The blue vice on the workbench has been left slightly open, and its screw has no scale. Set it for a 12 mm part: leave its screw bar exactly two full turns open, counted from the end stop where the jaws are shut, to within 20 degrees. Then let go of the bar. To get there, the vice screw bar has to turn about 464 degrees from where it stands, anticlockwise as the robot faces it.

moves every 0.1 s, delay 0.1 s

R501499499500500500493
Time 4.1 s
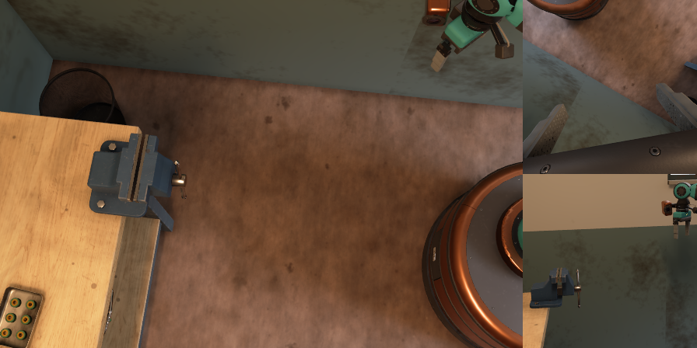C574 R596784393500600500421500439110

R495501497502502503500
R485504494505505508493
R470509488508509516500
R457513483510513523494
R444517478509517530500
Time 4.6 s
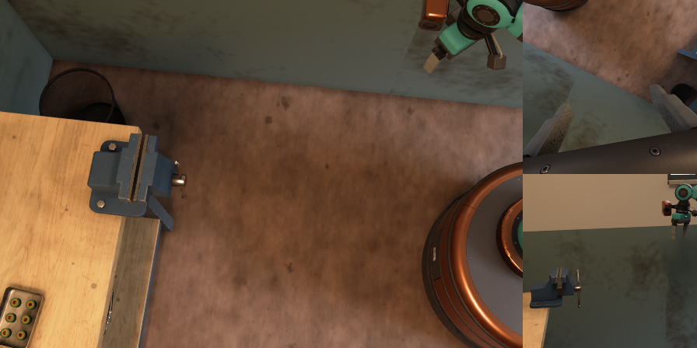C574 R587787389485599508416491446090

R434519473506520534493
R427521469500522535500
R423522467494522534493
R422524466489521530500
R423524465484521527493
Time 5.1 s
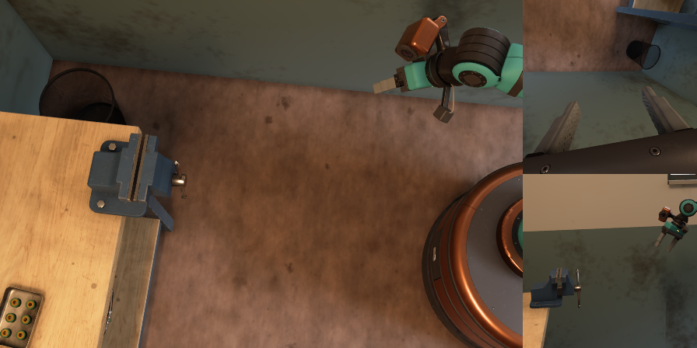C574 R560796377448584517416454471076

R424524464480520522500
R425523464477520520493
R424525465475520516500
R424525466474520515493
R424524467472520514500
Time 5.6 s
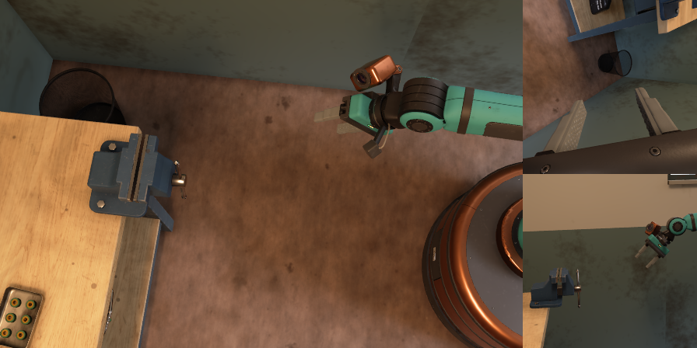C574 R527807361430571512431429516055

R424523467471521516494
R424521469470521518500
R424520471469522521500
R427517474469520525500
R431514476469519528500
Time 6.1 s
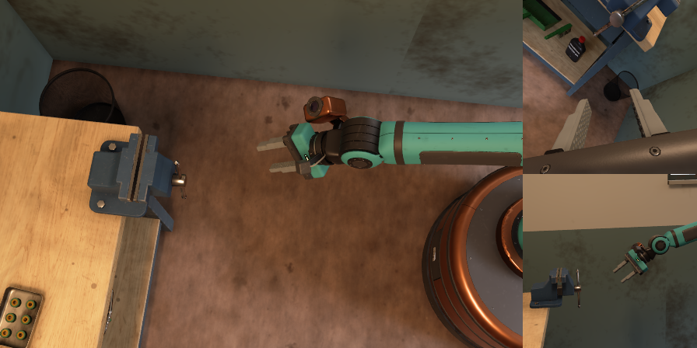C574 R494817346418557507461435565049

R437511481471517531500
R443507484472515532500
R450504486474512532500
R458501487476509531500
R468499492481507527500
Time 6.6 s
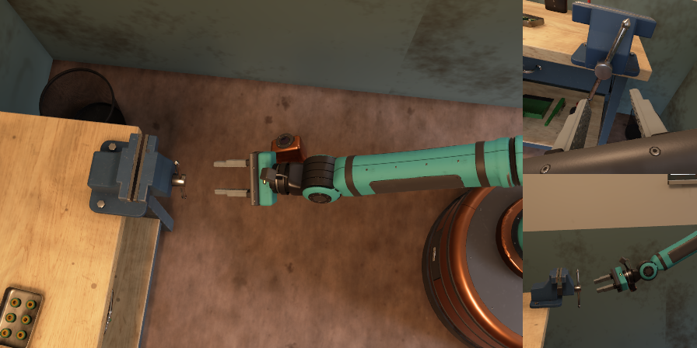C574 R469822337403521510502464593049

R478498495486504521500
R488498497491502513500
hold
hold
R501498500
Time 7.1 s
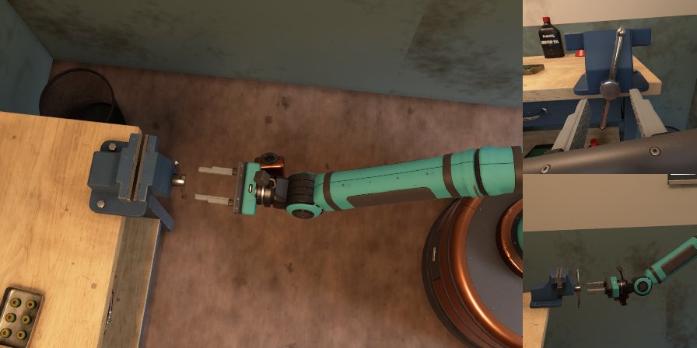C574 R461822335401501513513484598049

hold
hold
R501498500
hold
R502496500
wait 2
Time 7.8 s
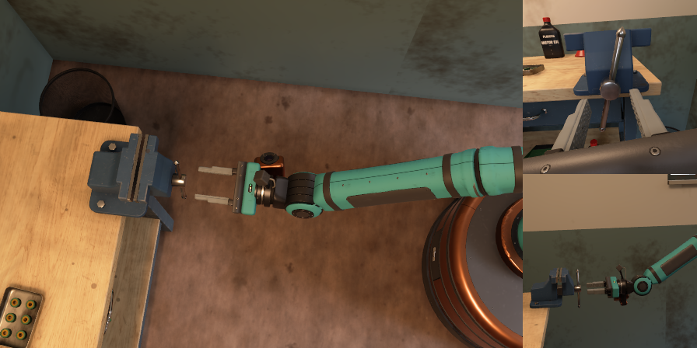C574 R461822335401501513513483598049

hold
hold
R491498501
R481498503
R473498504
R474498505
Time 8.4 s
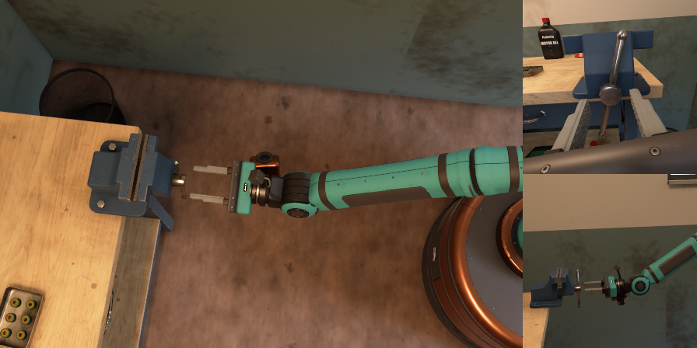C574 R455822336401501513513483598049

R482497503
R489498502
hold
hold
hold
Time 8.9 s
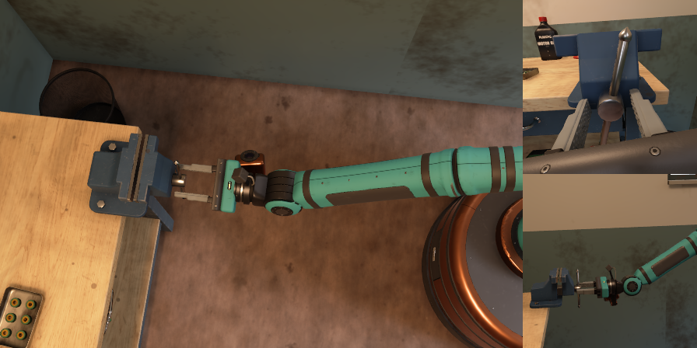C574 R449821337401501513513483598049

R501498500500500501460
R501498500500500501460
R501498500500500500460
hold
R501498499507500499500
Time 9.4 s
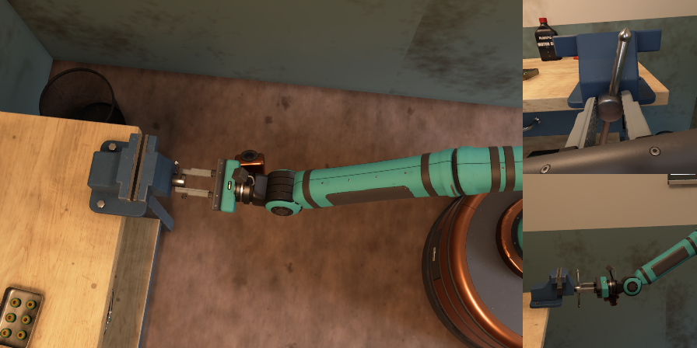C574 R449821337401500513513483598029

R502498499520500497500
R502498499537500494500
R502498500551500491500
R502498500560500489500
R502498500563500489500
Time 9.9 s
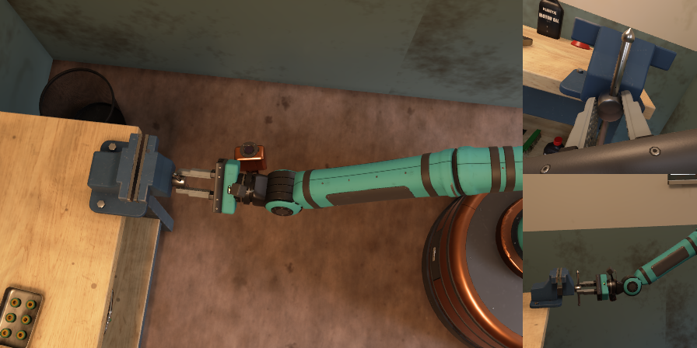C574 R450821336401500513510440580029

R502498500564500489500
R502498500565500489500
R502497500565500489500
R502497500565500489500
R502497500564500489500
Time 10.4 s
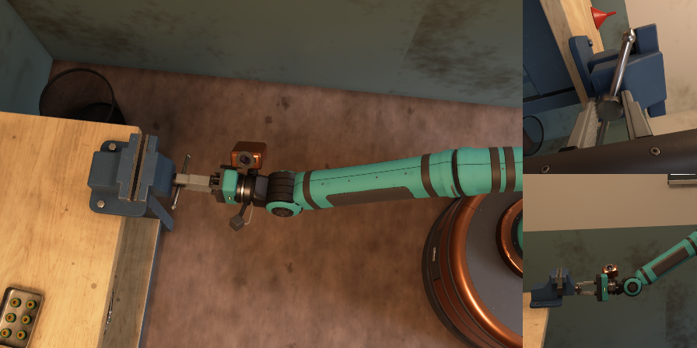C574 R450822336401500514498401483029

R502496500564500489500
R502496500564500488500
R502496500565500488500
R502496499565500488500
R502496499565500489500
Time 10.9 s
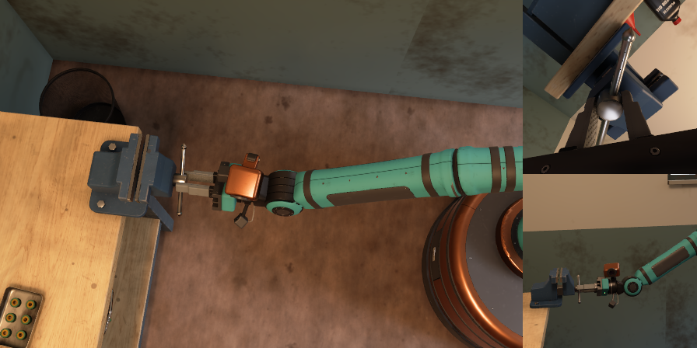C574 R450822337401500513488453413029

R502496499564500489500
R502496499564500489500
R502496499564500489500
R502496499565500489500
R502497499561500489500
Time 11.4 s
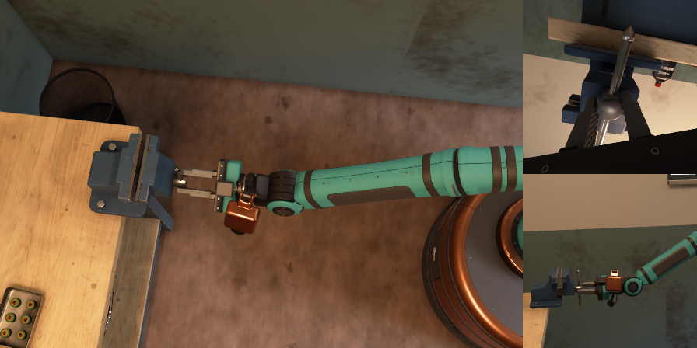C574 R450822337401500513488548413029

R502497499554500491500
R502497500539500493500
R502497500523500496500
R501497500509500499519
R501497499503500500500
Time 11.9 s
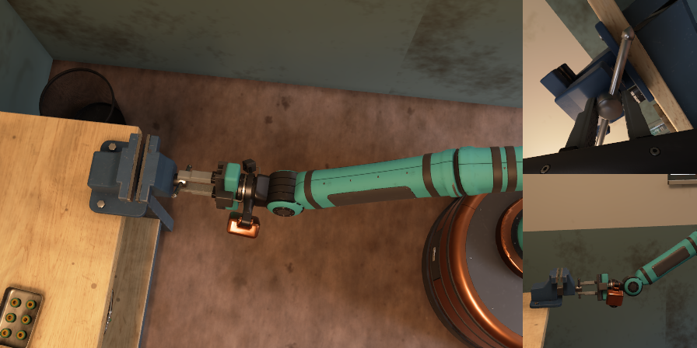C574 R450822336401500514495592461030

hold
hold
R508499499495500501500
R519499497487500502500
R523498496474500505500
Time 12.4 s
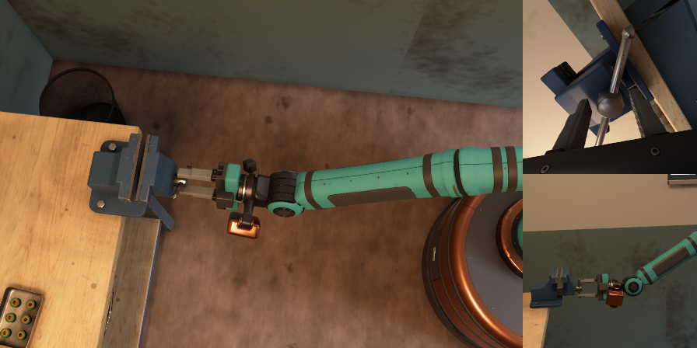C574 R451821336401500514494592460048

R517497497459500507500
R507499499447500509500
R502499500441500511500
R501499500440500511500
R501498500440500511500
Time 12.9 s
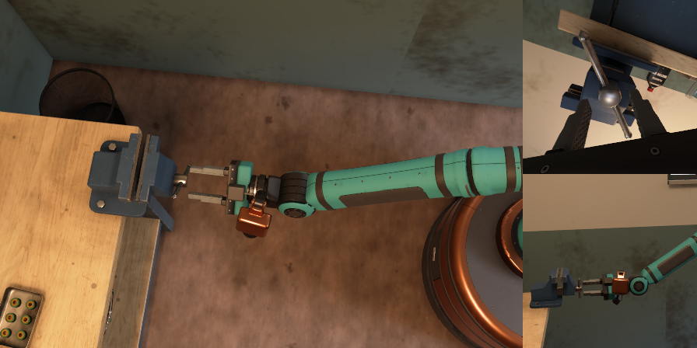C574 R456821336401500514488545411048

R501498500440500511500
R502498500440500511500
R502498500440500511500
R501498500440500511500
R501498500440501511500
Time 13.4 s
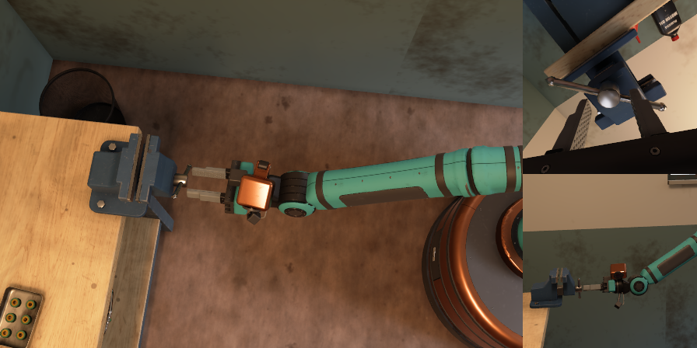C574 R457821336401500513489447416048

R501498499440501511500
R501498499440501511500
R502498499440500511500
R501498500439500511500
R502498500439500511500
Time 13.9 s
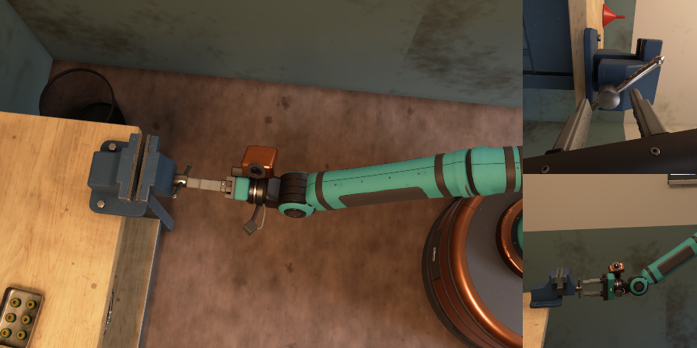C574 R456821335401500513499400492048

R495498501446500510500
R484498503458500507500
R479498504474500505500
R485498503487501502500
hold
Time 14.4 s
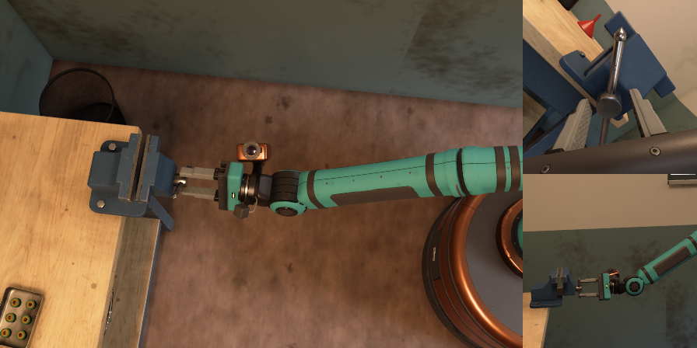C574 R451821336401500513506412548048

hold
R502498500500500500460
R501499500500500500460
R501499500500500500464
hold
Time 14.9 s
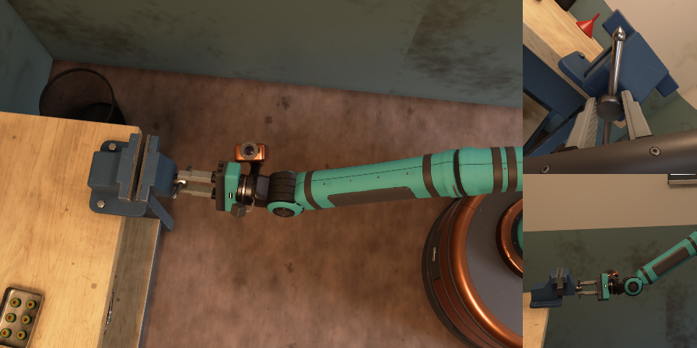C574 R450821336401500514506413550029

R502497500508500499500
R502497500521500497500
R502497500537500494500
R502497500551500491500
R502497500561500489500
R502497500566500488500
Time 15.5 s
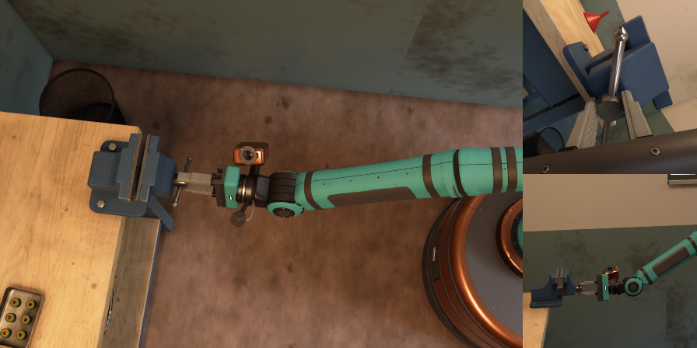C574 R451822336401500514502401515030

R502496500567499488500
R502496500566499488500
R502496500565500488500
R502496500565500489500
R502496500565500489500
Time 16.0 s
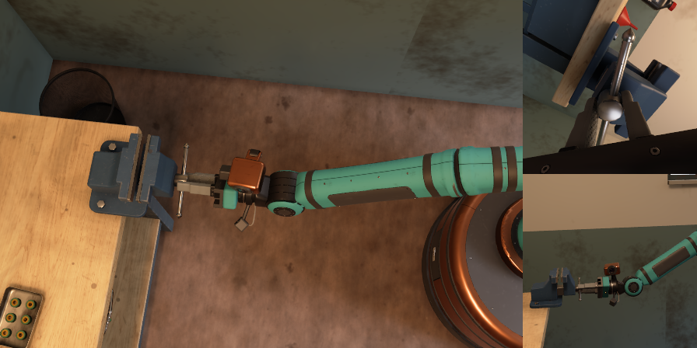C574 R451822336401500513489444418029

R502496500565500489500
R502496499566500489500
R502496499566500489500
R502496499566500489500
R502496499566500489500
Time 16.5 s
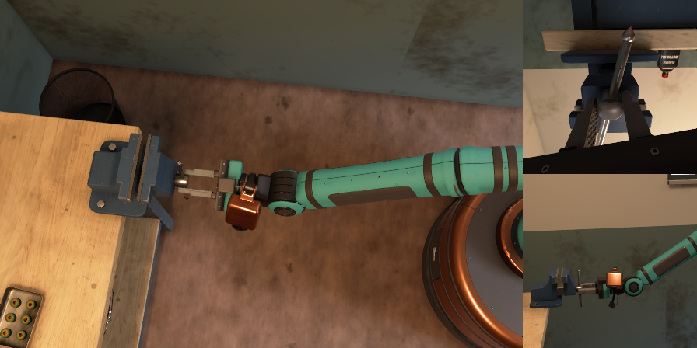C574 R451822337401500513487531406029

R502496499566500489500
R502496499566500488500
R502497499566500488500
R502497499566500488500
R502497499560500489500
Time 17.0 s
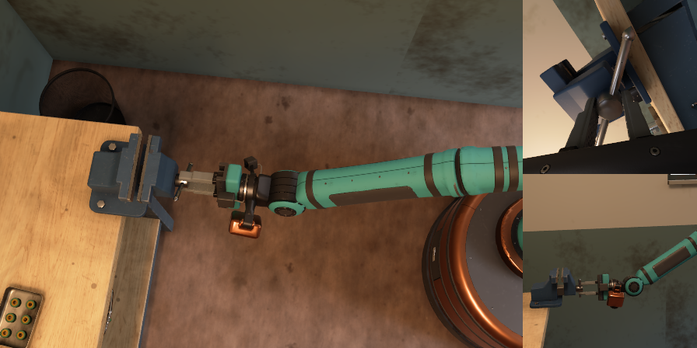C574 R451822336401500513497597478029

R502497499550500491500
R502497499535500494500
hold
R501496499506500499500
hold
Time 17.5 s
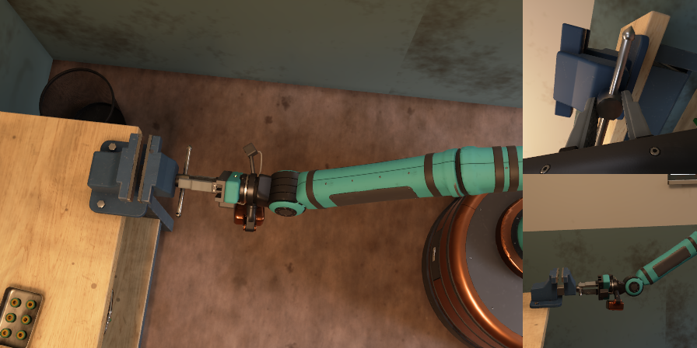C574 R451822336401500513506588546029

hold
R501496499500500500519
hold
R501499500
hold
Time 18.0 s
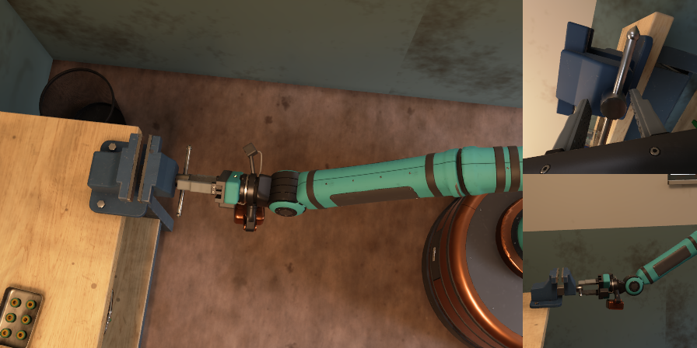C574 R452821336401500513506588547048

R503500500500500500512
R512499498
R524498496500500500515
R540498493
R551499491500500500510
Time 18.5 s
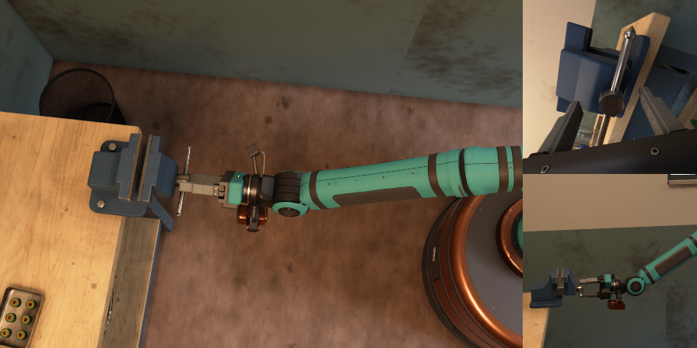C574 R454821336401500513506588547075

R556498490
R552498491
R541499493
R530499495
R517500497
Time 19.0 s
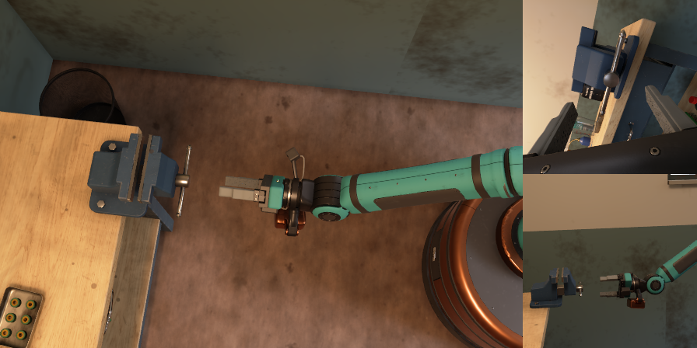C574 R476821333401500513506588547085

R508498498
hold
hold
hold
hold
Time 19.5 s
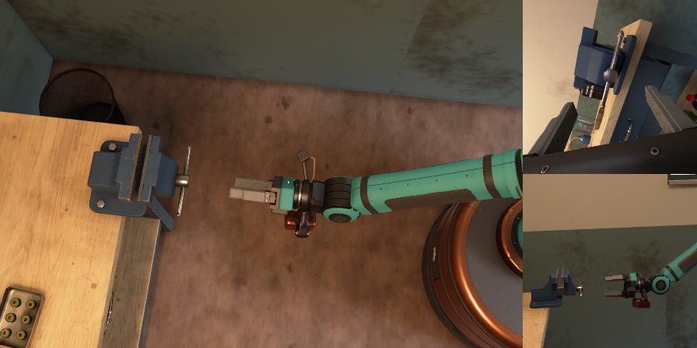C574 R480821332401500513506588547085

hold
hold
hold
hold
hold
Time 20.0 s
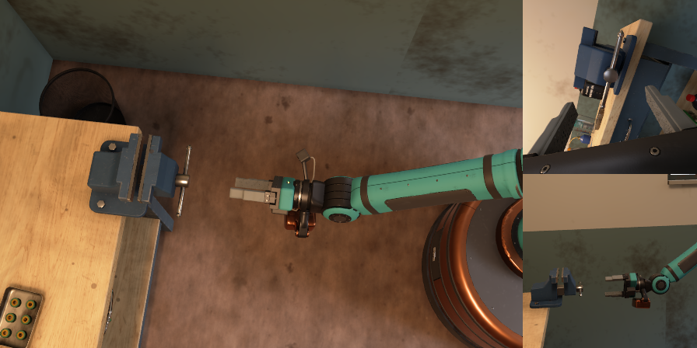C574 R480821332401500513506588547085

done
